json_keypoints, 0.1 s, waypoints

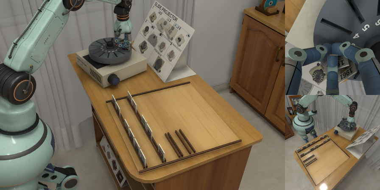R 513 317 151, 3 4 -100, -35 93 3, 0, tips 0 -8 145, 6 2 145, -8 5 146. Base. Camera 9 -994 918, 33 72 -61, 91 -42 0
{"arm": {"points": [509.2, 311.4, 271.2, 516.6, 307.3, 151.0, 509.4, 326.2, 151.6], "thumb": [0.0, -8.0, 145.4], "index": [6.1, 2.1, 145.4], "middle": [-8.4, 4.9, 146.1]}, "base": [0.0, 0.0, 0.000]}

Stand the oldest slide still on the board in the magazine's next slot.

{"arm": {"points": [508.4, 312.1, 268.2, 517.0, 305.9, 148.1, 509.0, 327.5, 148.6], "thumb": [0.0, -10.2, 145.4], "index": [8.3, 3.7, 145.5], "middle": [-10.6, 6.1, 146.3]}, "base": [0.1, -0.1, 0.000]}
